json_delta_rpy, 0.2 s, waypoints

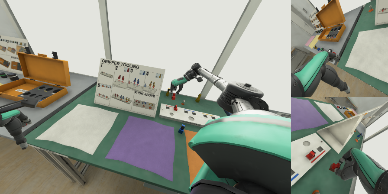R 439 -633 898, -1 -2 -100, 65 76 -2, 3, tips 15 34 124, 16 59 126, 7 44 65, -10 41 57, -21 41 52. L 568 119 913, 0 0 -100, -100 0 0, 96, tips 15 12 123, 21 -106 124, 4 -106 125, -13 -107 122, -28 -104 102. Base. Head -40 29. Camera 143 -59 1276, 58 -57 -58, -64 -76 11

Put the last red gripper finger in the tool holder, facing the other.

{"right": {"position": {"x": -6.8, "y": 7.7, "z": 22.0}, "rotation": {"roll": 0.4, "pitch": -0.2, "yaw": -7.3}, "grip": 0.00, "thumb": {"thumb_x": 1.8, "thumb_y": 17.2, "thumb_z": -5.9}, "index": {"index_x": 2.6, "index_y": -16.9, "index_z": -6.2}, "middle": {"middle_x": -0.1, "middle_y": -0.1, "middle_z": -1.3}, "ring": {"ring_x": 0.0, "ring_y": 0.5, "ring_z": -0.8}, "little": {"little_x": 0.0, "little_y": 0.8, "little_z": -1.1}}, "left": {"position": {"x": -0.2, "y": 0.1, "z": 0.2}, "rotation": {"roll": 0.0, "pitch": -0.1, "yaw": 0.0}}, "base": {"forward": 0.0, "left": -0.1, "turn_left": 0.0}}
